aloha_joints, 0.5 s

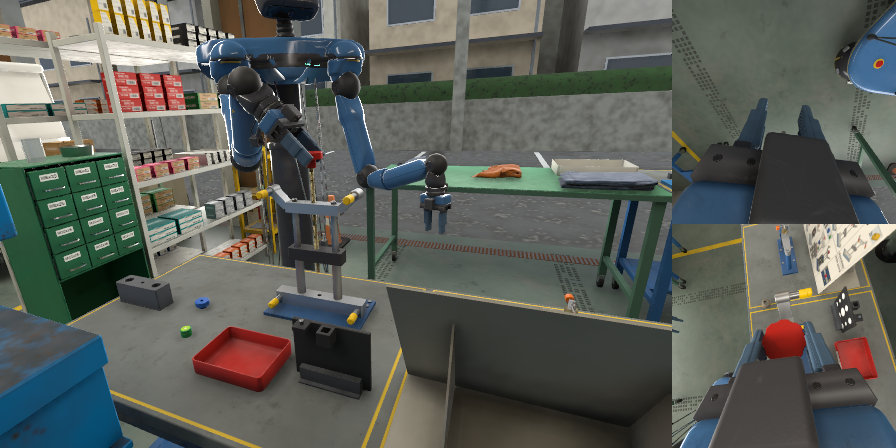R joints 0 50 83 33 -98 -35, 743 -94 1125, 46 54 -71, 76 -65 1, 52. L joints 25 12 98 0 -108 -88, 471 397 801, 3 2 -100, -89 -46 -3, 44. Torso joints 633. Base. Camera 1529 -276 1231, -91 27 -31, 29 95 -4
[0.434, 0.212, 1.709, -0.002, -1.889, -1.529, 0.47, -0.005, 0.876, 1.448, 0.569, -1.718, -0.603, 0.56, 0.633, 0.000, 0.000, 0.000]

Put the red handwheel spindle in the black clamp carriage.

[0.436, 0.211, 1.712, -0.001, -1.889, -1.530, 0.47, -0.002, 0.790, 1.423, 0.573, -1.634, -0.655, 0.45, 0.633, 0.000, 0.000, 0.000]
